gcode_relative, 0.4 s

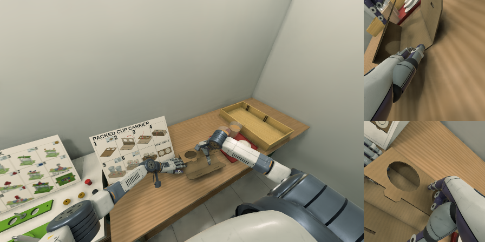R 435 -360 954, -21 2 -98, 97 -10 -21, 75, tips 15 -12 123, 15 111 122, 6 44 74, -10 40 66, -21 39 59. L 482 -160 832, 2 -14 -99, 1 99 -14, 31, tips 55 -104 75, 27 -143 97, 4 -155 99, -18 -144 98, -39 -122 86. Base. Camera 118 -39 1605, 67 -36 -65, -47 -88 0

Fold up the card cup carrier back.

T1 G91 G1 X-34.9 Y4.5 Z-8.0 A-0.7 B-8.7 C0.1 S71.1
T1 M100 (index) 0.1 -4.2 1.6
T2 G91 G1 X0.0 Y0.0 Z0.0 A0.0 B0.0 C0.0 S15.5
T2 M100 (ring) 0.5 -2.4 -0.8
